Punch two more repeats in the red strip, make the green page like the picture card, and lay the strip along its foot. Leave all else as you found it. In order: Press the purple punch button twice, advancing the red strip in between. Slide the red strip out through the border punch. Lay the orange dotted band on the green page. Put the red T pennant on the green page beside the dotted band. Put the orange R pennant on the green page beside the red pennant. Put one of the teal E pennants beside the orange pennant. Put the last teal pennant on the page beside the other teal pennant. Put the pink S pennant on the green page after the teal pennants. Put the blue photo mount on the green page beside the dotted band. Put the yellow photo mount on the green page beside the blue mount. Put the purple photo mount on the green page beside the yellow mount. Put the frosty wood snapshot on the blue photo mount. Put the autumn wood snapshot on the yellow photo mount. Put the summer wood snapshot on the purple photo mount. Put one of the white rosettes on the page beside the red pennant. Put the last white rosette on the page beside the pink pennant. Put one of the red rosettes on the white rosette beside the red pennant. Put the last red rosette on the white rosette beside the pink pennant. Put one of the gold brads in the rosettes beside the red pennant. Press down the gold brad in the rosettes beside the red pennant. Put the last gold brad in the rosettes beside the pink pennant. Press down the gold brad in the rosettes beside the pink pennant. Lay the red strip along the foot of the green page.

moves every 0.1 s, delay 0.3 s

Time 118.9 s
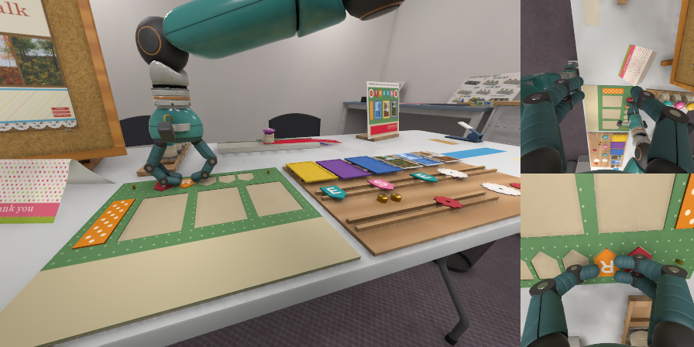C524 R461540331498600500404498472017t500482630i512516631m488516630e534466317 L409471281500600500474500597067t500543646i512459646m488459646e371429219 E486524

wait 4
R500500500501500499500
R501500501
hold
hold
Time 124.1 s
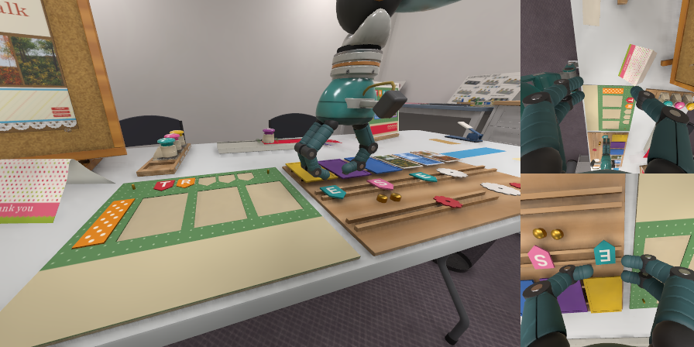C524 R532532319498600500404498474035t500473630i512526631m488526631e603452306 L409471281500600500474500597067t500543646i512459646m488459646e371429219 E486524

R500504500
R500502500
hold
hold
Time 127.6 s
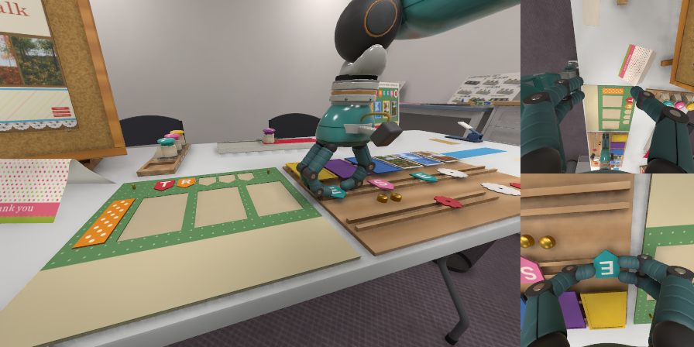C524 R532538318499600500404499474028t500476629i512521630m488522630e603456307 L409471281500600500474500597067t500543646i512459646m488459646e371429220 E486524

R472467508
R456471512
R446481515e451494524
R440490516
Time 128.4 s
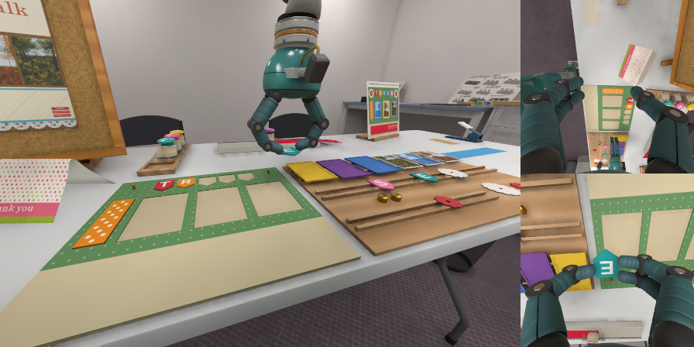C524 R508521324499600500403499474028t500476630i512521630m488521630e582451316 L409471281500600500474500597067t500543646i512459646m488459646e371429220 E486524

R451522513e450514501
R464528510e461518499
R480528506e479516498
R491523503
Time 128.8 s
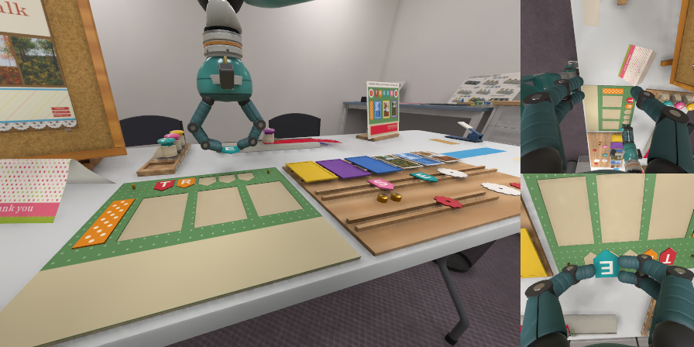C524 R482523331499600499403499474028t500476630i512521630m488521630e556455321 L409471281500600500474500597067t500543646i512459646m488459646e371429220 E486524

R497517502
R499512500
R501507500
R501505500
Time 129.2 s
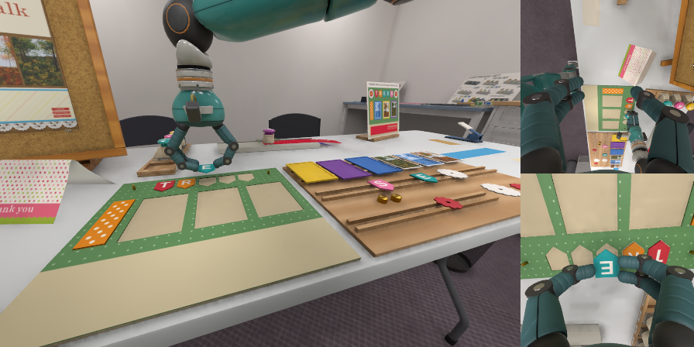C524 R471534334499600500403499474028t500476630i512521630m488521630e544462320 L409471281500600500474500597067t500543646i512459646m488459646e371429219 E486524

hold
R500501500
hold
hold
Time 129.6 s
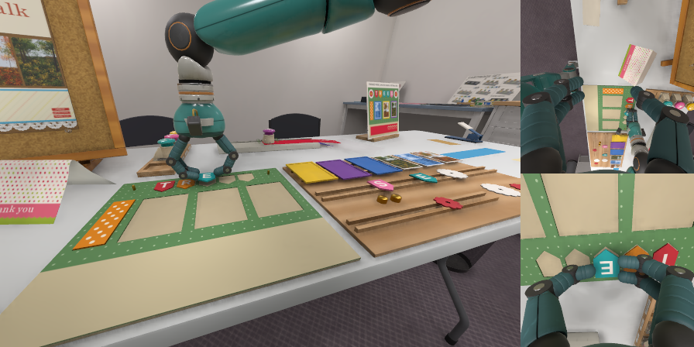C524 R471538334498600500403498474028t500476630i512521630m488521630e544464320 L409471281500600500474500597067t500543646i512459646m488459646e371429219 E486524

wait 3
R499502501
R499504501
R499504500501499499500
R499503500
R500502500500500500500
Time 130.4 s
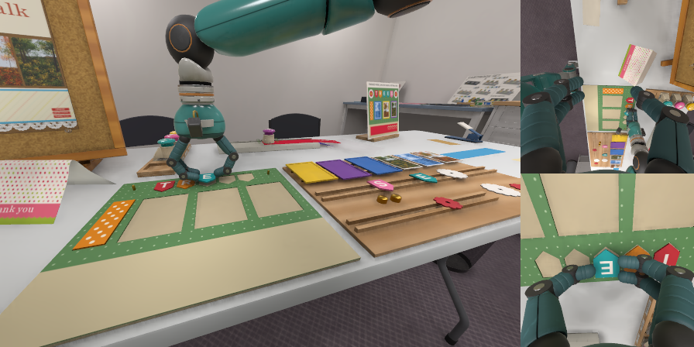C524 R471539334498600500403498474028t500476630i512521630m488521630e544465320 L409471281500600500474500597067t500543646i512459646m488459646e371429219 E486524

R500501500
hold
hold
hold
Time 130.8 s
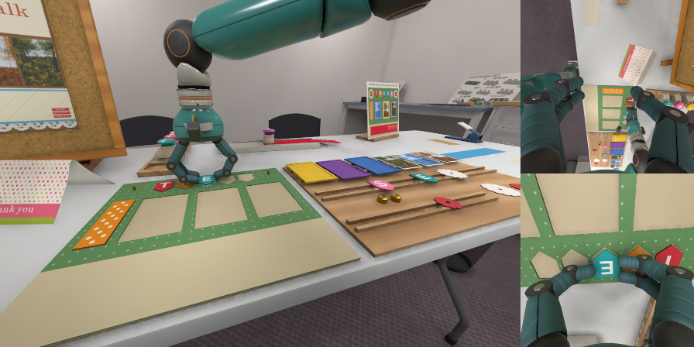C524 R471540334499600501404499473028t500476630i512521630m488521630e543465320 L409471281500600500474500597067t500543646i512459646m488459646e371429219 E486524

hold
R501500500
hold
hold
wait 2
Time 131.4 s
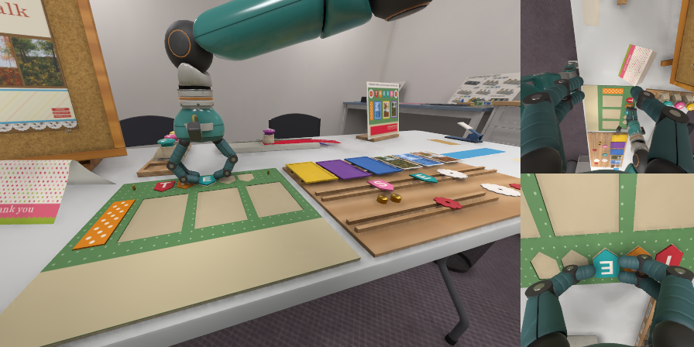C524 R471540334499600500404499473028t500476630i512521630m488521630e543465320 L409471281500600500474500597067t500543646i512459646m488459646e371429219 E486524

hold
Rt500501499
Rt500501500i500499500m500499500
Rt500498500i500502500m500502500
Rt500497500i500503500m500503500
hold
Rt500499500i500502500
hold
Ri500501500
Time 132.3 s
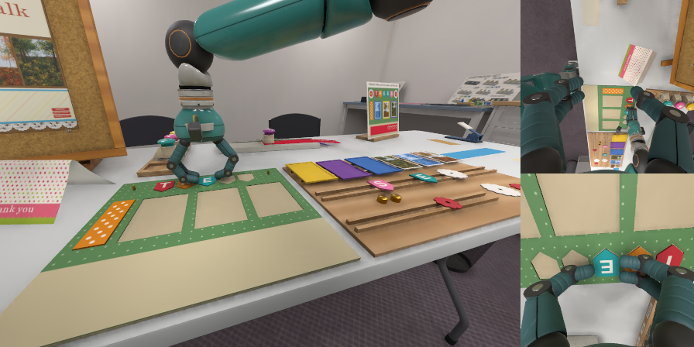C524 R471540334499600500404499473032t500474630i512523630m488523630e543466320 L409471281500600500474500597067t500543646i512459646m488459646e371429219 E486524

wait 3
R500491500t500499500i500501500m500502500
R502481500
R512468500
R525460500
R542463500e543473501
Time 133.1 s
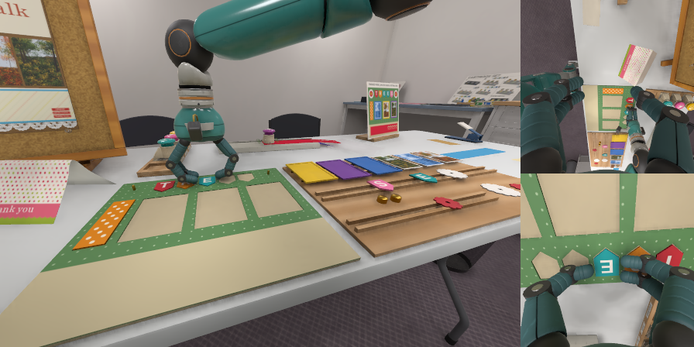C524 R471539334499600500404499473034t500474630i512525630m488524630e544465320 L409471281500600500474500597067t500543646i512459646m488459646e371429219 E486524

R555475500
R562487500
R564495499
R565499499
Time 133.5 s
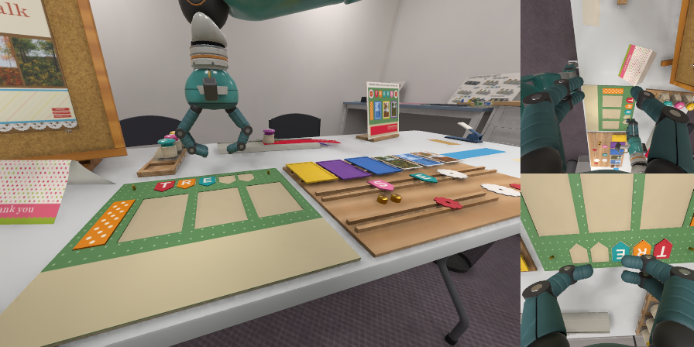C524 R481524334498600501404499473035t500473630i512525631m488526630e555456320 L409471281500600500474500597067t500543646i512459646m488459646e371429219 E486524

R565500500e558494480
R565500500e554493475
R564500500499501500500e551493471
R564500500
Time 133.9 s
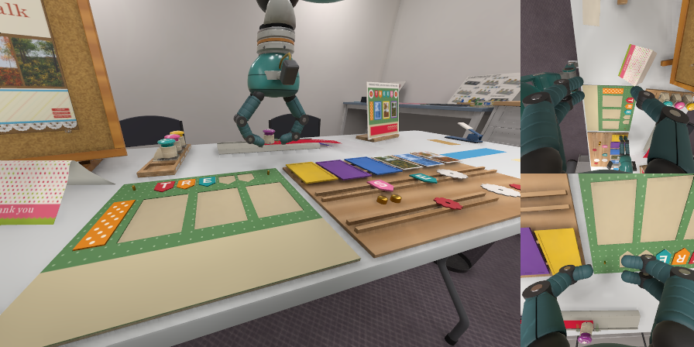C524 R509521334498600501404499473036t500473630i512525631m488526630e582452316 L409472281500600500474500597067t500543646i512459646m488459646e371429219 E486524

R566501499
R564499500
R564501500
R564504500
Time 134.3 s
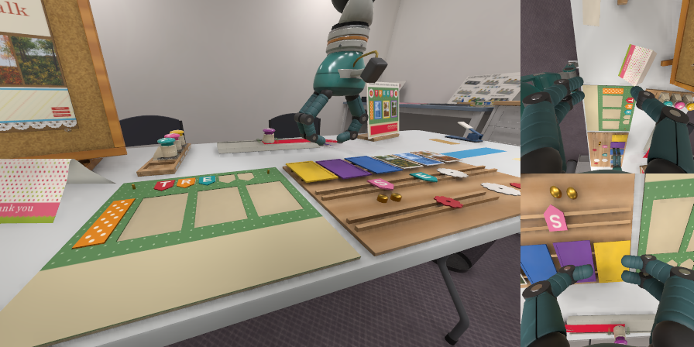C524 R537520334498600500403498474036t500473630i512525631m488526630e605449304 L409471281500600500474500597067t500543646i512459646m488459646e371429219 E486524

R563508499
R556517500
R549525500
R531527500
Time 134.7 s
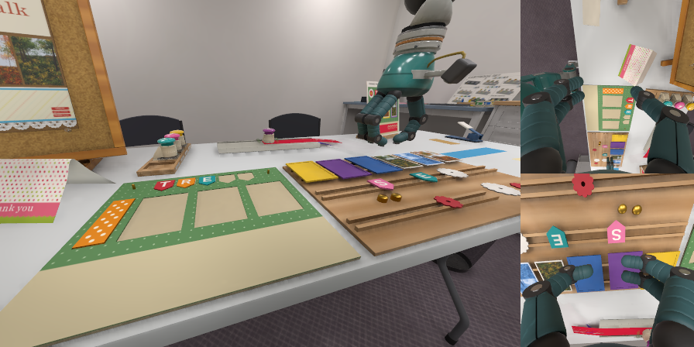C524 R565521334498600500403498474036t500473630i512525631m488526630e622447286 L409471281500600500474500597067t500543646i512459646m488459646e371429219 E486524

R514523500
R504517500
R501510500
R500507500
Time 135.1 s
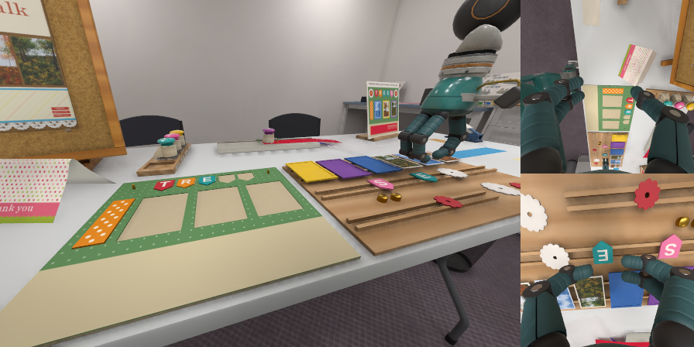C524 R585530334498600500403498474036t500473630i512525631m488526630e627446277 L409471281500600500474500597067t500543646i512459646m488459646e371429219 E486524

R500504500
R500502500
hold
hold
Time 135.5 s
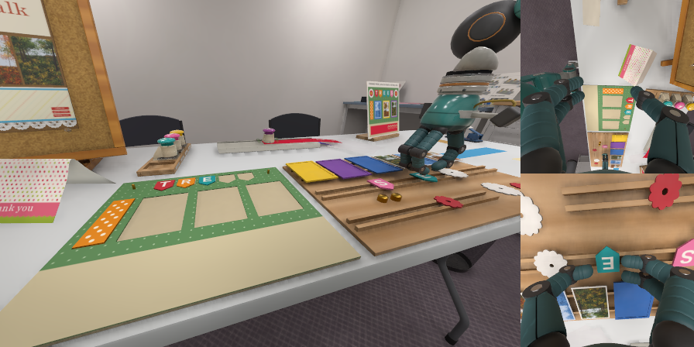C524 R587535334499600500403499474036t500473630i512525631m488526630e627447278 L409471281500600500474500597067t500543646i512459646m488459646e371429219 E486524

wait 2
R499501500
R498503499
R498504499
R500505500
R500506500
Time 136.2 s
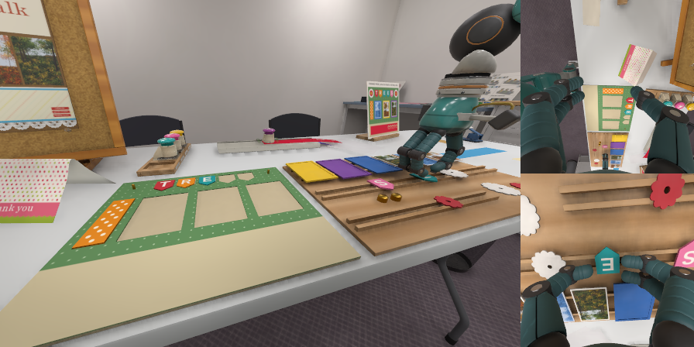C524 R586536334499600500403499474036t500473630i512525631m488526630e627448278 L409471281500600500474500597067t500543646i512459646m488459646e371429219 E486524

R500505500
hold
R500500500m500500501
hold
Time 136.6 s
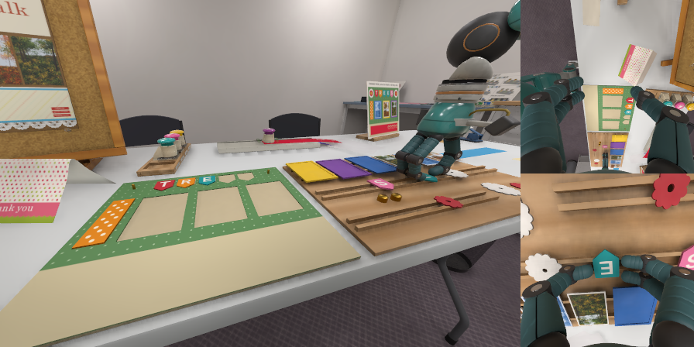C524 R586539334499600500403499474035t500473630i512525630m488526630e627448279 L409471281500600500474500597067t500543646i512459646m488459646e371429219 E486524

Ri500501501
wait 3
Rt500505500i500495500m500495500
hold
Rt500505500i500495500m500495500
Rt500498500i500498500m500500501
Rt500500499m500499499
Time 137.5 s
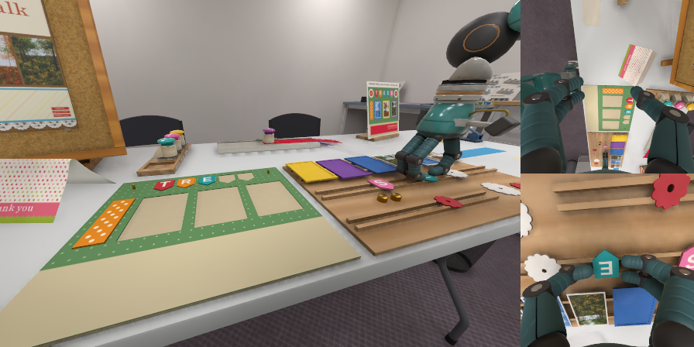C524 R586538334499600500403499474034t500474630i512525631m488525631e627448279 L409471281500600500474500597067t500543646i512459646m488459646e371429220 E486524

Rm500499499
Rt500502499i500498499m500498499
R501501500
hold
hold
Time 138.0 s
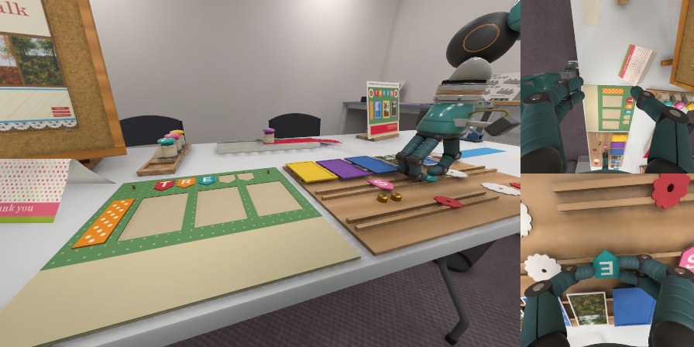C524 R586539334499600500403499474028t500476629i512521630m488521630e627448279 L409471281500600500474500597067t500543646i512459646m488459646e371429220 E486524

R500502500
hold
R500501500
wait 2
R500496500
R499489500
R495477501
R488468501
R471467501
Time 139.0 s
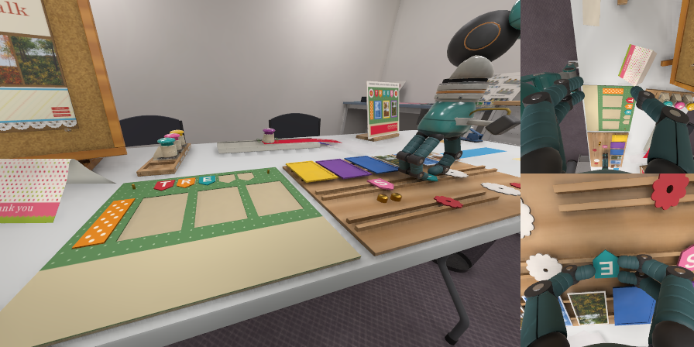C524 R586537334499600500403499474028t500476629i512521630m488521630e627448279 L409471281500600500474500597067t500543646i512459646m488459646e371429219 E486524

R455471501
R444480502
R439490503
R436497502e469508541
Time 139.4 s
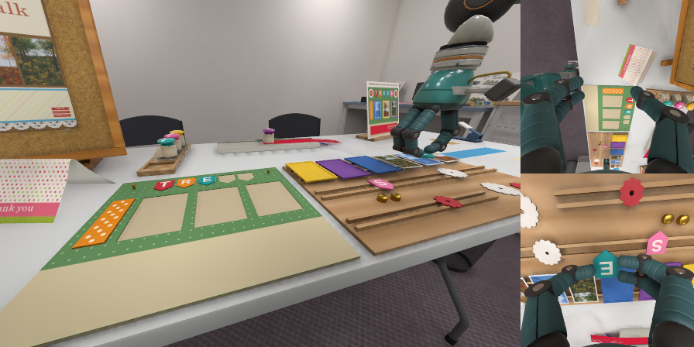C524 R577525334499600500403499474028t500476629i512521630m488521630e626446279 L409471281500600500474500597067t500543646i512459646m488459646e371429220 E486524

R436499502e463506541
R437499502
R436500502
R436500502
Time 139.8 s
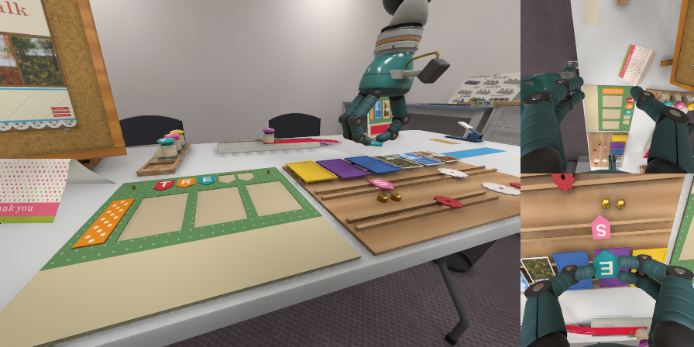C524 R551520335499600500403499474028t500476629i512521630m488521630e616450294 L409471281500600500474500597067t500543646i512459646m488459646e371429220 E486524

R437500502
R437501502e446505525
R437502502e442504521
R437507502501499501500e443506516
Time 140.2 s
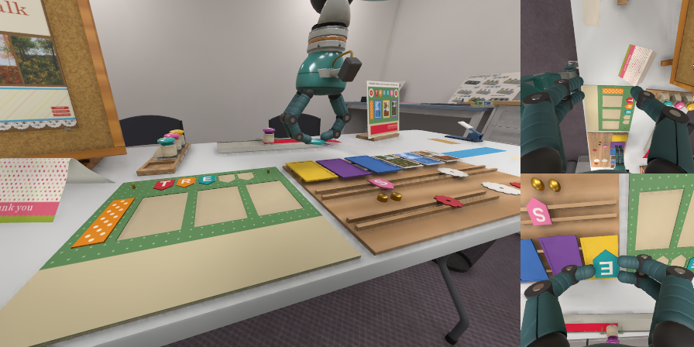C524 R523520335499600500403499474028t500476629i512521630m488521630e597453310 L409471281500600500474500597067t500543646i512459646m488459646e371429220 E486524

R440513502
R450521502
R463529501
R479529501
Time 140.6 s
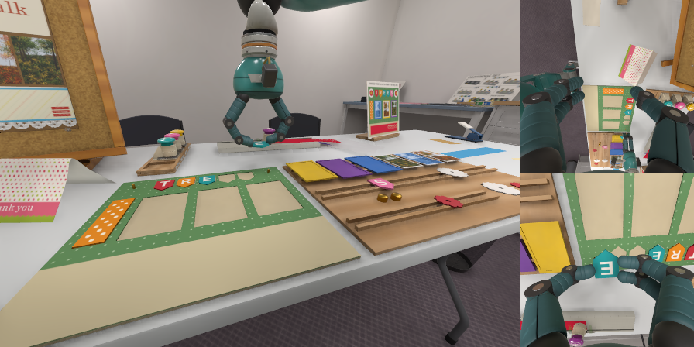C524 R496522336499600500404499474028t500476629i512521630m488521630e572456319 L409471281500600500474500597067t500543646i512459646m488459646e371429220 E486524

R490523500
R497516500
R500511500
R500507500
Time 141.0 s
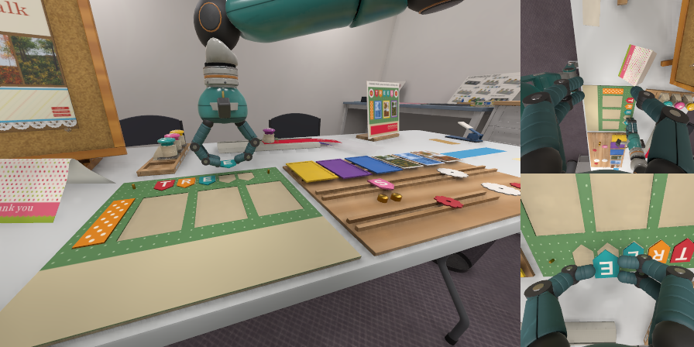C524 R482533337498600500404499474028t500476629i512521630m488521630e556463321 L409471281500600500474500597067t500543646i512459646m488459646e371429219 E486524

R500505500
R500503500
hold
hold
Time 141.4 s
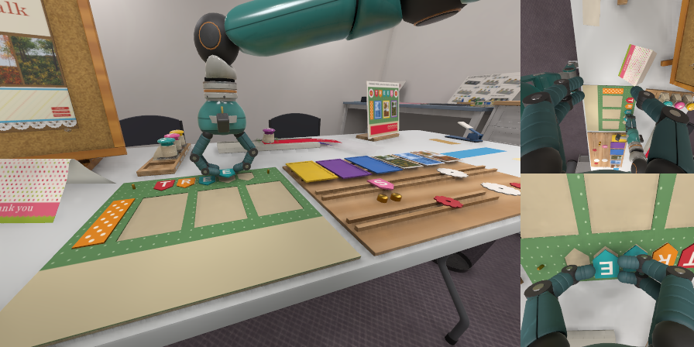C524 R481538337498600501404498474028t500476629i512521630m488521630e554466321 L409471281500600500474500597067t500543646i512459646m488459646e371429219 E486524

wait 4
R500502500
R500504500501500499500
R500505500
R500503500
R500502500
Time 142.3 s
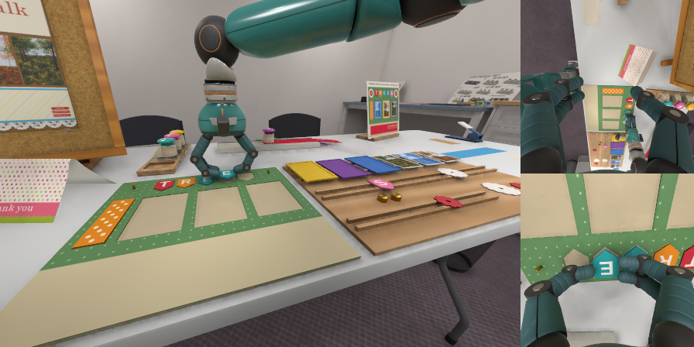C524 R481538337498600501404498474028t500476629i512521630m488521630e554467321 L409471281500600500474500597067t500543646i512459646m488459646e371429220 E486524

hold
hold
hold
hold
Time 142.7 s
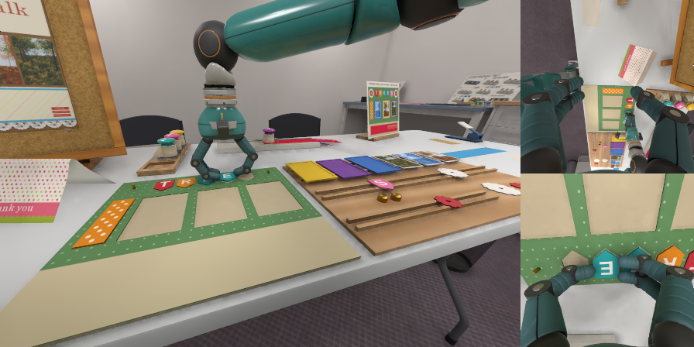C524 R481540337499600501404499474028t500476629i512521630m488521630e554468321 L409471281500600500474500597067t500543646i512459646m488459646e371429219 E486524

Rt500501500i500499500
Rt500499500i500499500m500499500
Rt500498500i500502500m500502500
Rt500497500i500503500m500503500
Rt500499500i500504500
Rm500502500
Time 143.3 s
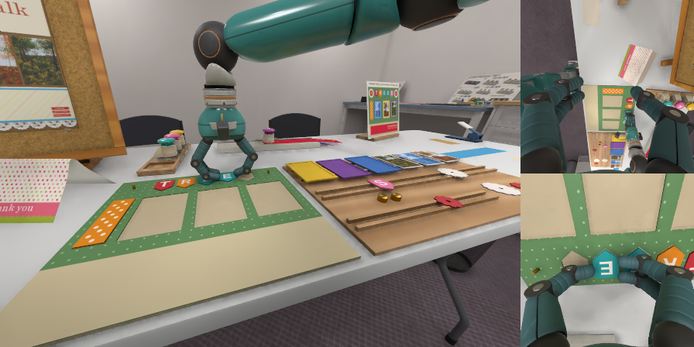C524 R481540337499600501404499474028t500475629i512521630m488521630e554468321 L409471281500600500474500597067t500543646i512459646m488459646e371429219 E486524

Rm500502500
hold
hold
hold
R500491500t500499500i500501500m500501500e501492500
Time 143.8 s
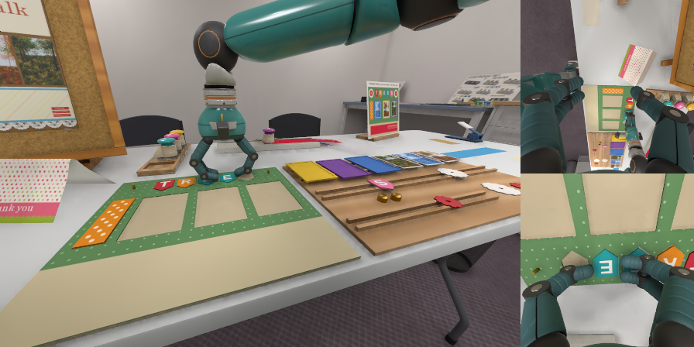C524 R481540337499600501404499474033t500474629i512525630m488525630e554468321 L409471281500600500474500597067t500543646i512459646m488459646e371429219 E486524

R503480500e505485500
R513466498e517478500
R527459496499500500500
R544464494
R557476492
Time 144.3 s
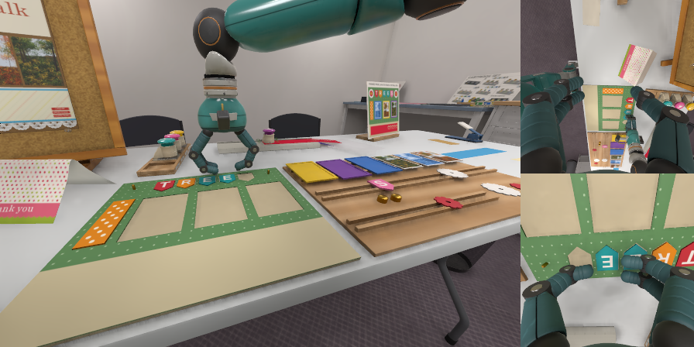C524 R482535336499600502404499473035t500473629i512525630m488526630e555465321 L409471281500600500474500597067t500543646i512459646m488459646e371429219 E486524

R564488491
R565496491e561490480
R567499491e561491474
R567500490e558491469
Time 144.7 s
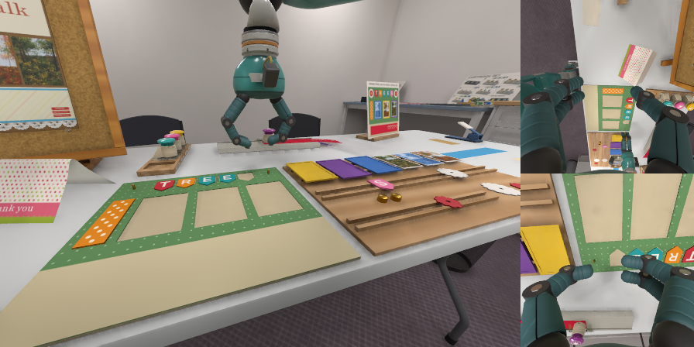C524 R502521334498600502404499473035t500473629i512526630m488526630e573456319 L409471281500600500474500597067t500543646i512459646m488459646e371429219 E486524

R566503490498501500500e554493464
R564506491e550492460
R561515491
R553522492
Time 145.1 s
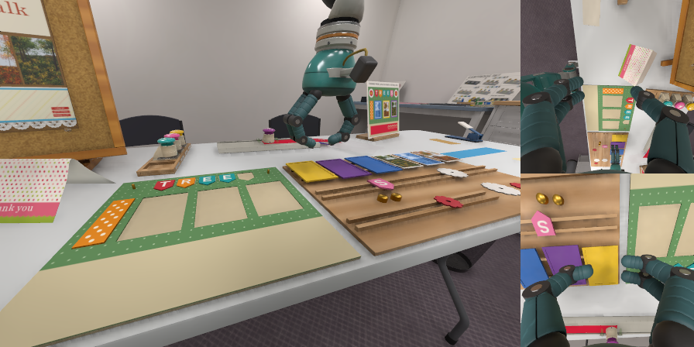C524 R531520330498600501404499474035t500473629i512526630m488526630e600452308 L409471281500600500474500597067t500543646i512459646m488459646e371429219 E486524

R536527495
R518525498
R507519500
R502513500
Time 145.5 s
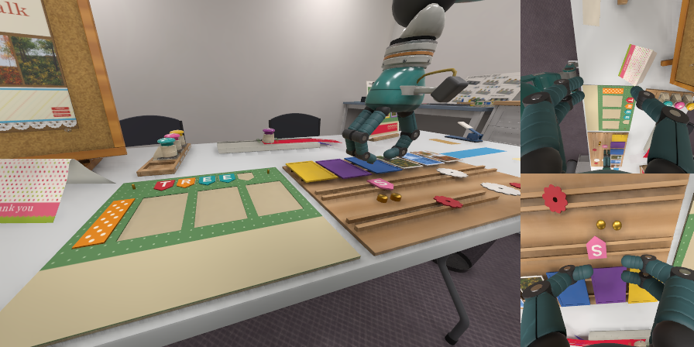C524 R556528326498600500403498474035t500473629i512526630m488526630e618450292 L409471281500600500474500597067t500543646i512459646m488459646e371429220 E486524

R500508500
R500505500
hold
hold
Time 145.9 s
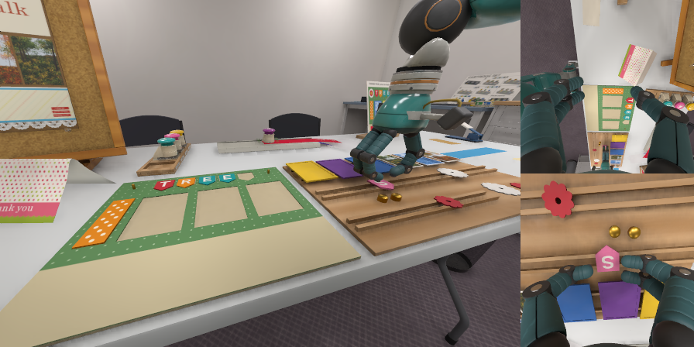C524 R559535326498600500403498474035t500473629i512526630m488526630e620452290 L409471281500600500474500597067t500543646i512459646m488459646e371429219 E486524

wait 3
R499501499
R498502499
R499503499500500499500
R500504499
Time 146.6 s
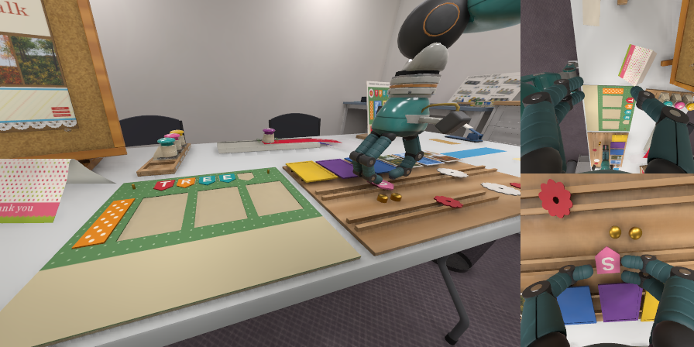C524 R559536326499600500403499474035t500473629i512526630m488526630e620452290 L409471281500600500474500597067t500543646i512459646m488459646e371429219 E486524

R500506499
R500505500
hold
R500500500
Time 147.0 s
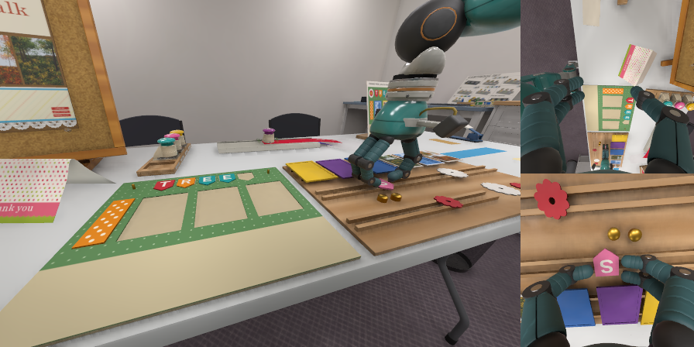C524 R558538326499600500403499474035t500473629i512526630m488526630e620453291 L409471281500600500474500597067t500543646i512459646m488459646e371429219 E486524

Rm500500501
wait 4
Rt500504500i500497500m500497500
Rt500505500i500495500m500495500
hold
Rt500503500i500496500m500495500
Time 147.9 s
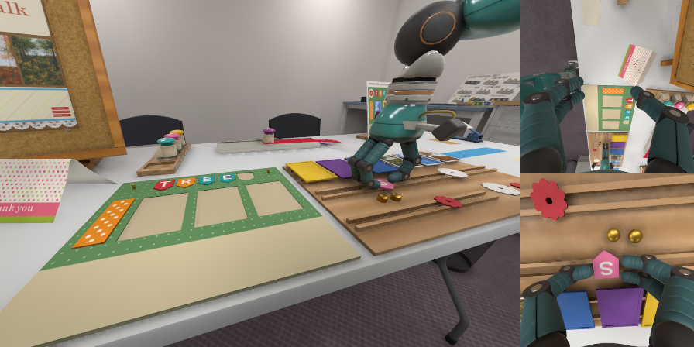C524 R558538326499600500403499474035t500473629i512525630m488525630e620453291 L409471281500600500474500597067t500543646i512459646m488459646e371429220 E486524

Rt500499500i500499500m500499500
Rt500500499m500499499
hold
Rt500502500i500499500m500498500
R500501501t500502500
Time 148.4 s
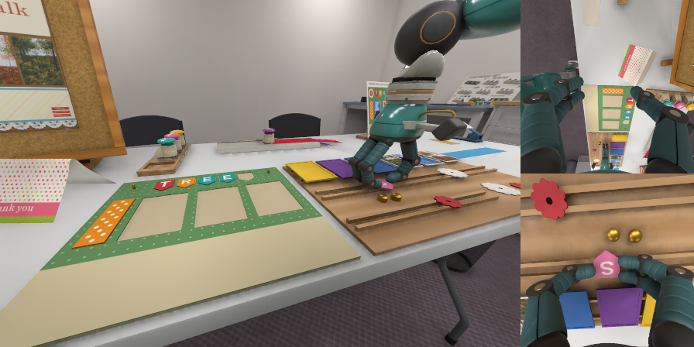C524 R558538326499600500403499474028t500476630i512521630m488522631e620453291 L409471281500600500474500597067t500543646i512459646m488459646e371429220 E486524

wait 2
R500496500
R499488500
R494477502
R486468503t500502499i500498499m500498499
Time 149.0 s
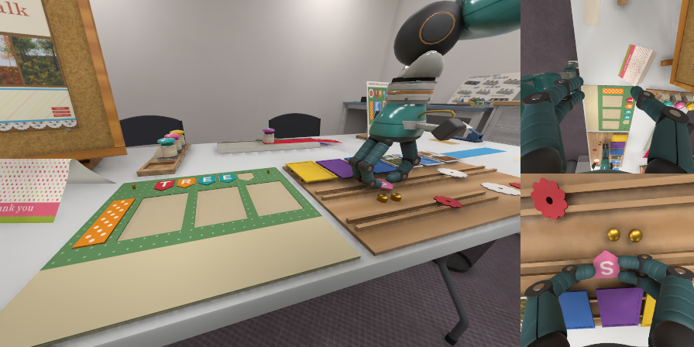C524 R558538326499600500403499474028t500476629i512521630m488521631e619453291 L409471281500600500474500597067t500543646i512459646m488459646e371429220 E486524

R470467507
R454472510
R442482513e459504539
R438491514500499500500e451505540
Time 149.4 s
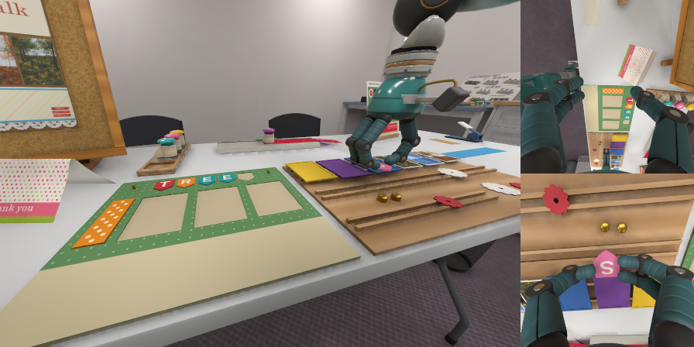C524 R554527327499600500403499474028t500477629i512521630m488521631e619451291 L409471281500600500474500597067t500543646i512459646m488459646e371429220 E486524

R436497514e447508537
R436500514e444508532
R436504514
R438510513
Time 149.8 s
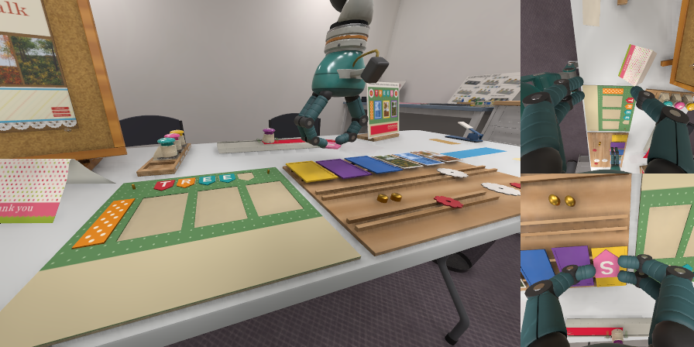C524 R529520332499600500404499474027t500477629i512521630m488521631e603453306 L409471281500600500474500597067t500543646i512459646m488459646e371429220 E486524

R446519511
R457527509
R473530506
R487526503
